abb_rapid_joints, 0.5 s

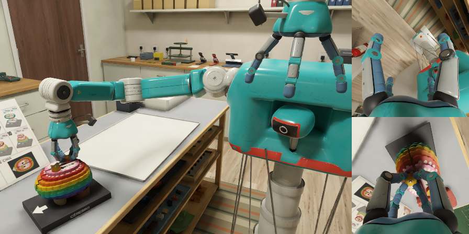R joints 30 77 -10 72 -105 103 170, 420 -624 156, -1 -1 -100, 100 7 -1, 19, tips 0 -16 121, 17 0 121, 0 16 121, -16 0 121. L joints 123 19 -62 55 -69 114 -20, 418 -19 457, 0 0 -100, 0 -100 0, 126, tips 0 73 123, 73 0 123, 0 -73 123, -73 0 123. Torso joints 414. Base. Camera 895 -7 550, -84 -42 -35, -45 89 1
T_ROB_R: MoveAbsJ [30.3,76.7,-10.4,72.4,-104.9,103.3,169.7], vmax, fine, tool0;
T_ROB_R: g_MoveTo 19.0;
T_ROB_R: Set_thumb [0.0,-16.1,121.3];
T_ROB_R: Set_index [16.6,0.0,121.2];
T_ROB_R: Set_middle [0.0,16.3,121.4];
T_ROB_R: Set_ring [-15.8,0.0,120.9];
T_ROB_L: MoveAbsJ [123.5,19.3,-62.0,54.6,-68.7,114.3,-19.8], vmax, fine, tool0;
T_ROB_L: g_MoveTo 126.1;
T_ROB_L: Set_thumb [0.0,72.7,123.1];
T_ROB_L: Set_index [72.8,0.0,123.1];
T_ROB_L: Set_middle [0.0,-72.8,123.1];
T_ROB_L: Set_ring [-72.8,0.0,123.1];
Set_torso [413.5];
Set_base [0.0,0.0,0.0];

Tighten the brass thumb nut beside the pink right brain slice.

T_ROB_R: MoveAbsJ [30.5,76.7,-10.3,72.4,-105.0,103.4,170.7], vmax, fine, tool0;
T_ROB_R: g_MoveTo 27.8;
T_ROB_R: Set_thumb [0.0,-20.7,121.1];
T_ROB_R: Set_index [20.2,0.0,121.8];
T_ROB_R: Set_middle [0.0,19.7,121.9];
T_ROB_R: Set_ring [-19.8,0.0,121.3];
